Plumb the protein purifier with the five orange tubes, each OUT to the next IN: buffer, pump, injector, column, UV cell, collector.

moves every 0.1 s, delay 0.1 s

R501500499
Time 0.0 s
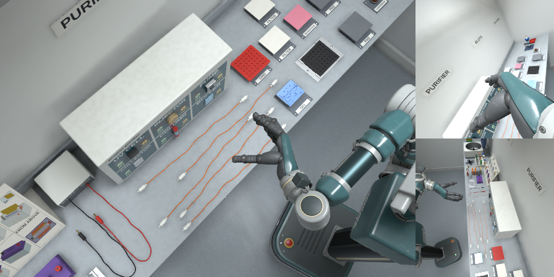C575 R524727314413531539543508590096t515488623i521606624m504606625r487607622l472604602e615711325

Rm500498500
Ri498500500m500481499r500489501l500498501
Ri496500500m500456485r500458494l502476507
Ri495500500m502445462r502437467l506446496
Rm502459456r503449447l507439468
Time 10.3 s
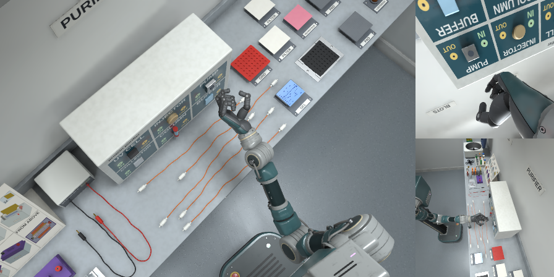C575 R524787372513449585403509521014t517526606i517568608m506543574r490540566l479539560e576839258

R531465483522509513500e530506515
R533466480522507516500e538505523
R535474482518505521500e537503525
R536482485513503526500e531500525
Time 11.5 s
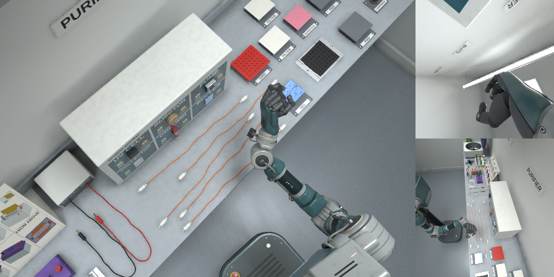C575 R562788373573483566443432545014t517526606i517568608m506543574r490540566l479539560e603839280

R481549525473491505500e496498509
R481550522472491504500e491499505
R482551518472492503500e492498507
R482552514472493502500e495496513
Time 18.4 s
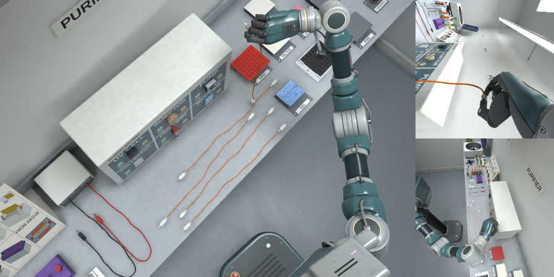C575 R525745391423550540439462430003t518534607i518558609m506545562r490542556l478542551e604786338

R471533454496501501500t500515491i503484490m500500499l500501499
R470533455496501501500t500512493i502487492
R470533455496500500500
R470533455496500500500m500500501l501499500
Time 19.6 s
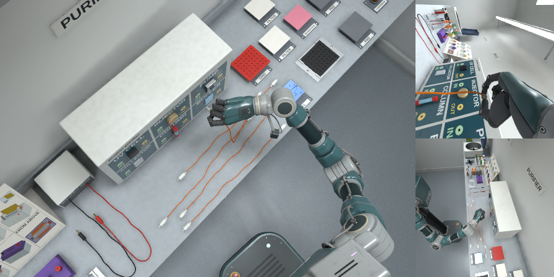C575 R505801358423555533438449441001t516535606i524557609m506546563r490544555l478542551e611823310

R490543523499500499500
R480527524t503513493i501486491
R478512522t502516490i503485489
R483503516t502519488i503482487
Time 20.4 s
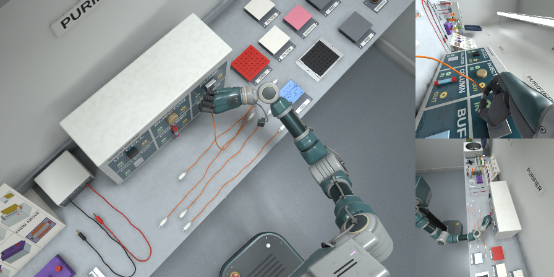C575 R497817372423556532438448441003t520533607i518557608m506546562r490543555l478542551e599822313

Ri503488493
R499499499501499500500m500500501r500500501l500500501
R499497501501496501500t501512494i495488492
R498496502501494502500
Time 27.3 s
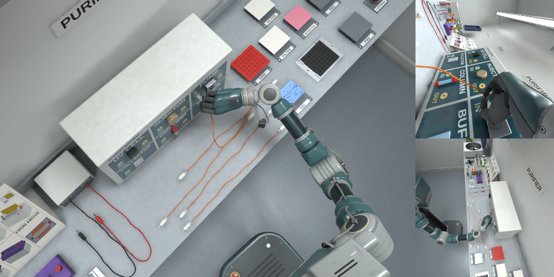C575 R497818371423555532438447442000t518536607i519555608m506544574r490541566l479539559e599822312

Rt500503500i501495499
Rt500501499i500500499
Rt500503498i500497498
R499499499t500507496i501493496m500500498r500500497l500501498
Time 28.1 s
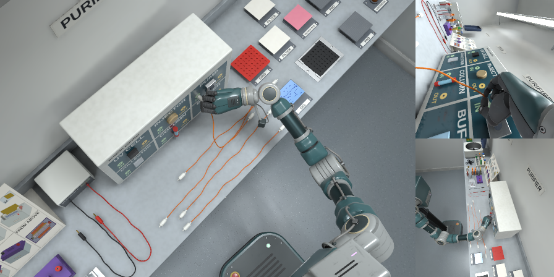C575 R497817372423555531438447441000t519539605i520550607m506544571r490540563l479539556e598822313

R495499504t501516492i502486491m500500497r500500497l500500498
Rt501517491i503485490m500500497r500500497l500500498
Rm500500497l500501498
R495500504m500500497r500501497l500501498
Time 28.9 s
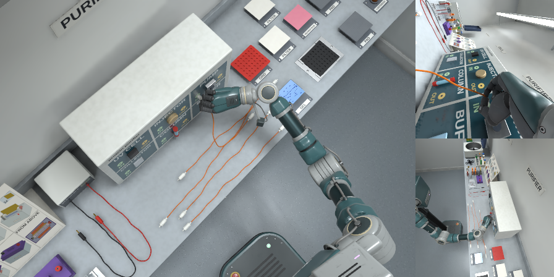C575 R496817372423555531439447441000t520539604i520550604m506544564r491541557l478541552e596821314

hold
hold
Rr500501499
hold
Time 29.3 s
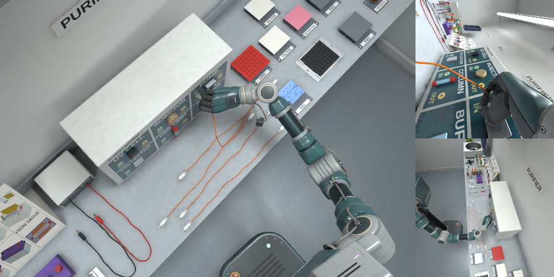C575 R495817372423555531439447441000t520540604i520549605m506545563r490542556l478542551e596821314

hold
R492498509
R489497511
hold
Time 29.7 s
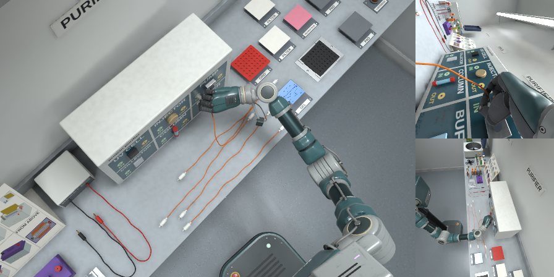C575 R495817372423555531439447441000t520540604i520549605m506545563r490543556l478542551e595821314

hold
hold
R488497513
R486496515
R486496516t500517491
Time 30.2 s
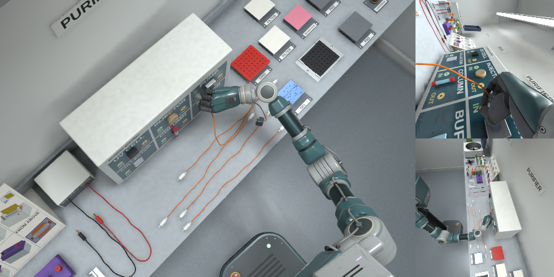C575 R495816372423555531439447441000t520540604i520549605m506545563r490543556l478542551e594820315

hold
Ri503486492
hold
Rt497501503i499501503m500499512r500497510l501497509
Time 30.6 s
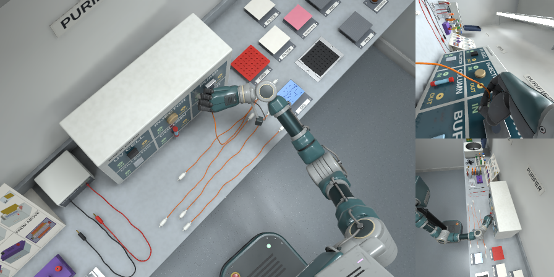C575 R494816373423555531439447441000t520539603i520549604m506545563r490543556l478542551e594820315

hold
R491498512
R496499509
R504499501500500499500t496503501i500503501
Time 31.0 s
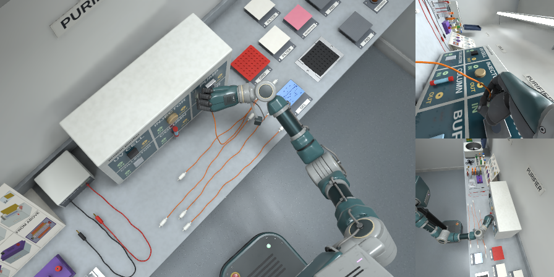C575 R492816374423555532438447441000t522538606i519552607m507544572r490540566l479539560e594820315

R509500496t495505499
R510499495t495502498i500498499
R511499493t498509493i502490495m500499498r500501498l500501498
R509498493t500516488i503484490m500500497r500500497l501500497
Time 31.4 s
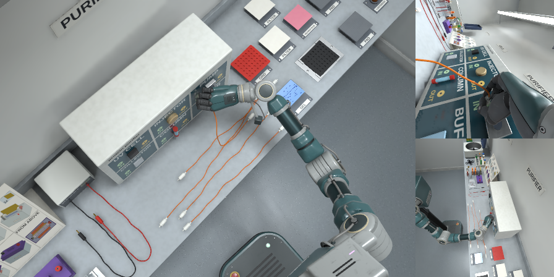C575 R495817374423556532438448442000t520538609i519554608m506544574r490540566l479539560e596821314

Rt502518487i503483488m500500497r500500497l501500497
Rt501515491i500488492m500500497r500500497l501500497
Rt502514492m500500497r500500497
Rt502513493i502489493m500500497r500500497l500500498
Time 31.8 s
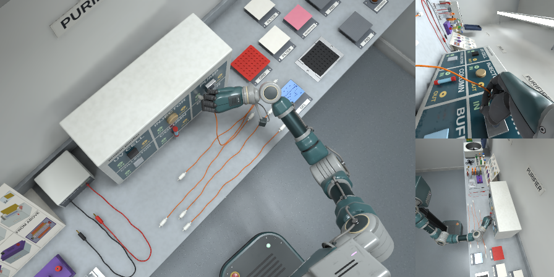C575 R498817373423555532438448442000t517541606i520550607m507544570r490540562l479539556e599822313

Rt503515491i503487491m500500497r500500497l500500498
Rt503516490i503485490
Rt502512492i502489492r500500499
Rt501502498i500500497m500500502r500500503l501500502
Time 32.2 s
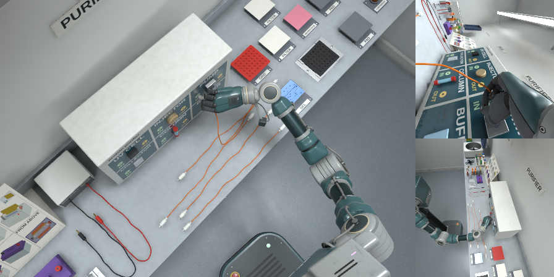C575 R498817373423556532438448442000t517541606i519550607m507544567r490540559l479539554e599822313

Rt500491500i498511500r500500504l500501504
Rt500489501i498513501m500498505r500499504l500500504
Rr500500502l500500503
Ri499505501m500499503r500500502
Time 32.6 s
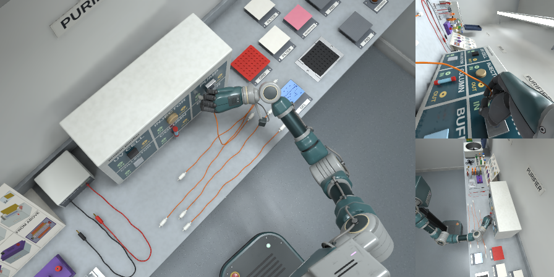C575 R497817372423556532438448442001t517535606i518559607m507543570r490540563l479540557e599822313

Rm500501502l500500502
Rm500501502r500500502
hold
Rr500501501
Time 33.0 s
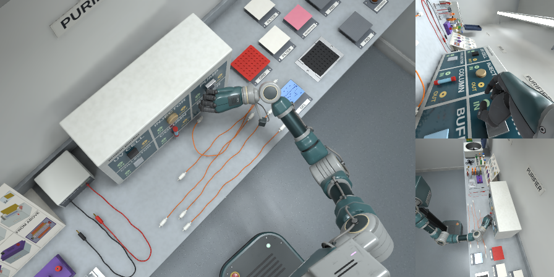C575 R497817372423556532438448442008t517530607i518564608m507543574r490539565l478539560e599822313

R501499497
R503500496
hold
R501499498
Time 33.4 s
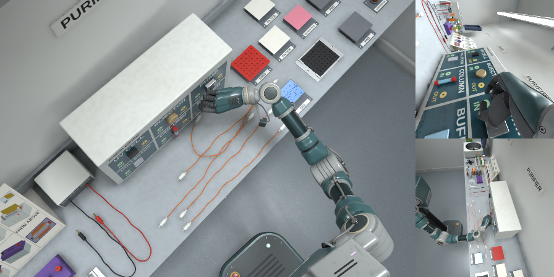C575 R498817372423556532438448442008t517530607i518564608m507543574r490540566l479539560e600822313

hold
hold
R500499498
hold
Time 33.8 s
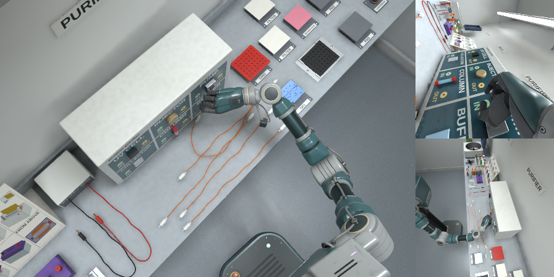C575 R498817372423556532438448442008t517530607i518564608m507543574r490540566l479539560e600822313

hold
hold
hold
hold
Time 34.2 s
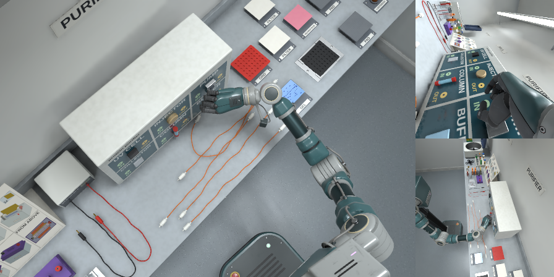C575 R498817372423556532438448442008t517530607i518564608m507543574r490540566l479539560e600822313

hold
hold
hold
hold
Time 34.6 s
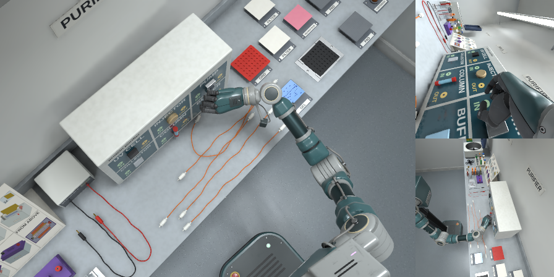C575 R498817372423556532438448442008t517530607i518564608m507543574r490540566l479539560e600822313

hold
hold
hold
hold
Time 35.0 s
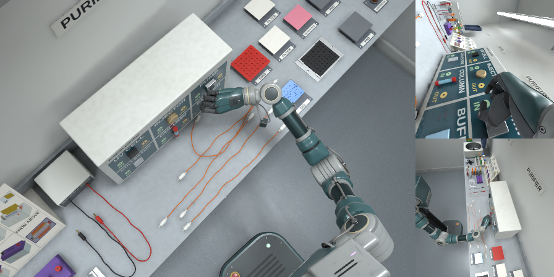C575 R498817372423556532438448442008t517530607i518564608m507543574r490540566l479539560e600822313

hold
hold
hold
hold
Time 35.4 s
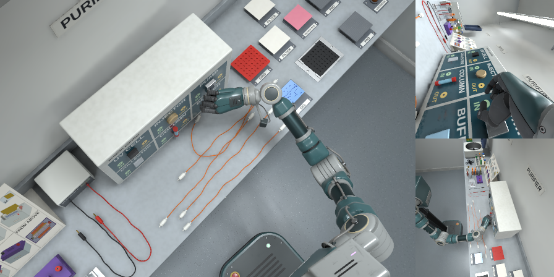C575 R498817372423556532438448442008t517530607i518564608m507543574r490540566l479539560e600822313

hold
hold
hold
hold
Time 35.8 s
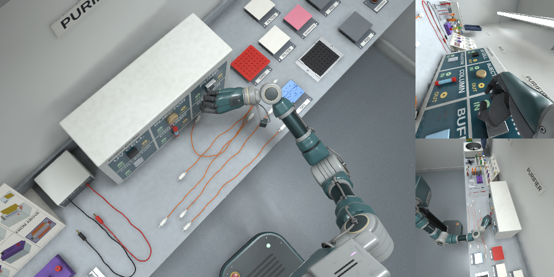C575 R498817372423556532438448442008t517530607i518564608m507543574r490540566l479539560e600822313

hold
hold
hold
hold
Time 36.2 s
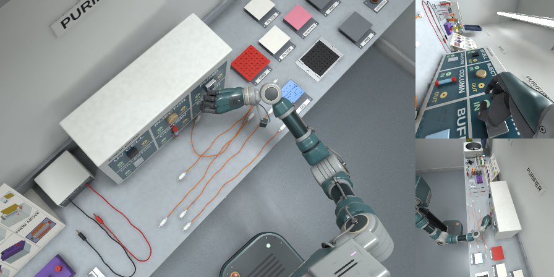C575 R498817372423556532438448442008t517530607i518564608m507543574r490540566l479539560e600822313

R506492497t500496500i500504500
R515486494
R527484485e529501496
R537486477500502499500
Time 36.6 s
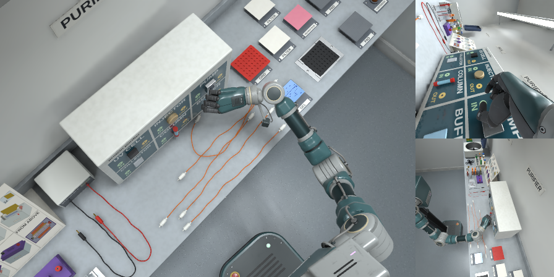C575 R501814371423556532438448442013t517527607i518567608m507543574r490540566l479539560e603822313

R546490484501510496500
R549495497501518492500
R543500512501523489500
R534504523502525488500e528491496
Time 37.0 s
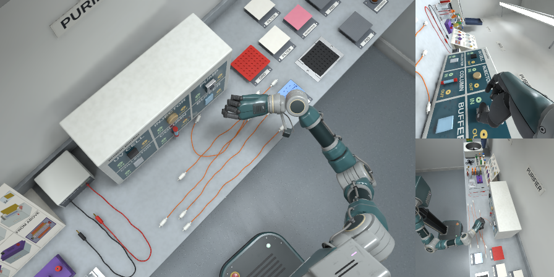C575 R520810366433560543427453451014t517526607i518568608m507543574r490540566l479539560e623822307

R527511527502526488500e513497495
R523518526502527488500e502505493
R520527524502527487500e490513489
R516535523502526487500e478519485
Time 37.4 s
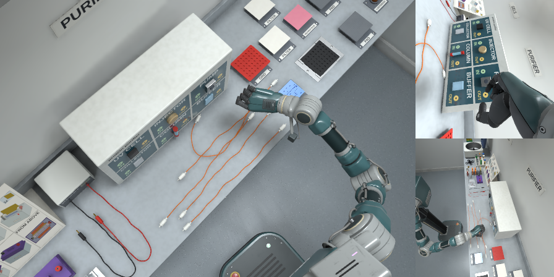C575 R536817380470568566405470488014t517526607i518568608m507543574r490540566l479539560e629823303

R513541523502526487500e468522483
R512544524502527487500
R512545524502527487500
R512546522502525487500
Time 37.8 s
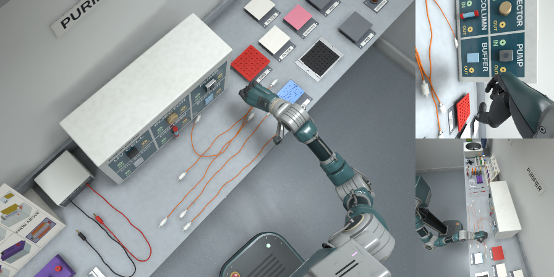C575 R544834391510569572404488526014t517526607i518568608m507543574r490540566l479539560e614831296

R509545517502521489500
R506543512501515492500
R502535505501508496500
R500526500
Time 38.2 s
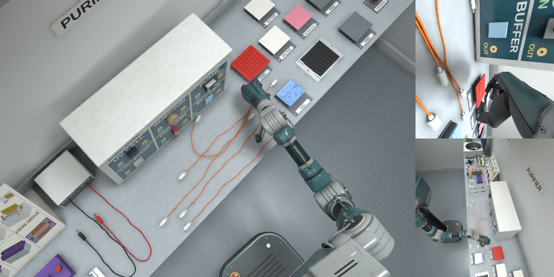C575 R549851399537565567413499550014t517526607i518568608m507543574r490540566l479539560e603834293

R500514498500500499500
R500505498
hold
hold
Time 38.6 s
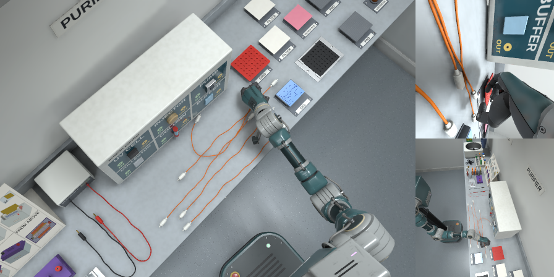C575 R549858399540564566414500552014t517526607i518568608m507543574r490540566l479539560e601835291

hold
hold
R498506497500497501500
R498513496500494502500
R499516496500495501500
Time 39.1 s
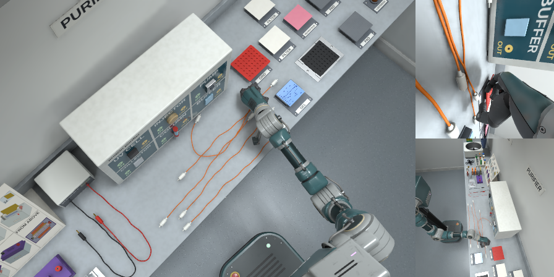C575 R548860399537564567413499549014t517526607i518568608m507543574r490540566l479539560e602835291

R499513498
R496507500500499500500
R492501502
R490498504
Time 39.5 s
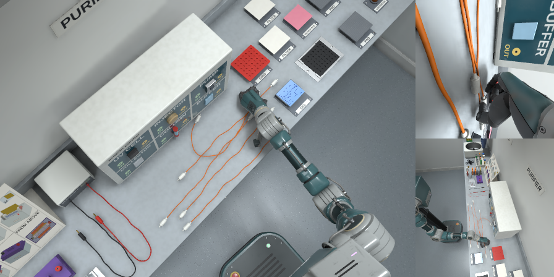C575 R546865399535565568411499546014t517526607i518568608m507543574r490540566l479539560e603835291

R489498505
R490499504
R491498503
R496497500
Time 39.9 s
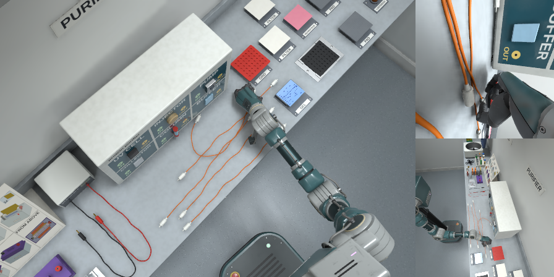C575 R543865401535565568411499546014t517526607i518568608m507543574r490540566l479539560e599834293

R501495498
R504494497
R503493498
R502496498
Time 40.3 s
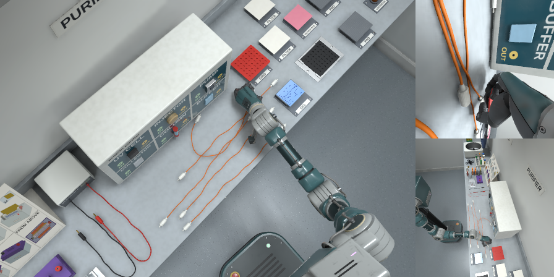C575 R543863401534565568411499546014t517526607i518568608m507543574r490540566l479539560e600834294

hold
hold
hold
R501498498500495500500
R502498497500491500500
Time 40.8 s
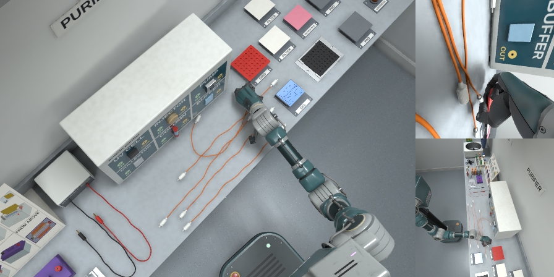C575 R543862401534565568411499546014t517526607i518568608m507543574r490540566l479539560e600834293

R504500497500489501500
R503502498500489501500
R501506498500493500500
R501510498500497500500
